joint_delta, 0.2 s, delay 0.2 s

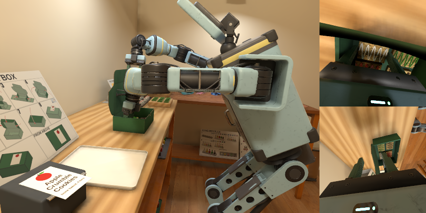R joints 141 32 -98 72 -61 84 -48, 610 -163 231, 4 33 -94, -100 3 -3, 54. L joints 120 19 -98 88 81 -78 69, 571 62 17, 17 0 -99, -1 -100 0, 84. Torso joints 362. Base. Camera 287 994 326, 13 -97 -22, -99 -15 5

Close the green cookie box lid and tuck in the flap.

L510500510503509487500500
